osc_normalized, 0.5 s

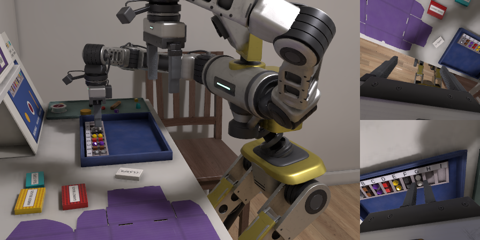R 429 -213 39, 0 0 -100, -17 -98 0, 19. L 379 205 263, 0 0 -100, 0 -100 0, 110. Base. Camera 674 960 456, -39 -86 -33, -92 40 2

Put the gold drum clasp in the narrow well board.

[0.108, -0.516, 0.151, 0.003, 0.005, -0.116, 0.50, 0.000, 0.000, 0.000, 0.000, 0.000, 0.000, -1.00, 0.000, 0.000, 0.000]
